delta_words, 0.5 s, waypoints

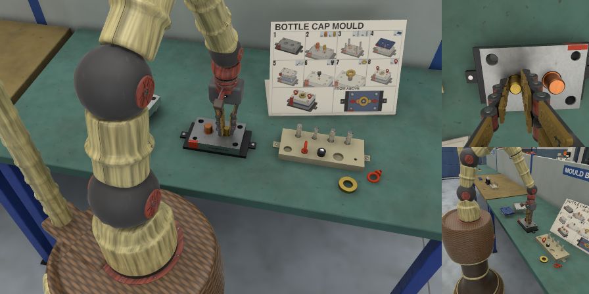R 3 880 863, 0 100 0, -98 0 22, 18. Base. Camera 1807, -1 75 67, 100 2 0

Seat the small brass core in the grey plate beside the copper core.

R left 2 down 17 near 3 tipaway 0 close 18 B500500500
